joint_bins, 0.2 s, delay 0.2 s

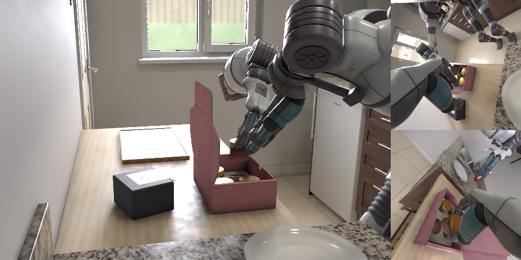R joints 92 34 -63 120 51 -76 0, 681 25 132, 37 -16 -92, 37 93 -1, 47, tips 21 24 153, 30 91 155, 6 93 155. L joints 101 49 -53 72 119 -98 -117, 806 312 226, 38 -37 -85, 70 71 0, 36, tips 22 -30 153, 30 -86 154, 6 -87 154. Torso joints 428. Base. Camera 1194 947 445, -36 -89 -26, -93 38 0

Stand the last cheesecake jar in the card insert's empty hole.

122 129 126 127 122 133 127 71 129 128 128 128 128 128 128 127 127 128 128 128 128 128 128 128 78 128 128 128 128 128 128 128 128 128 128 128 128 128
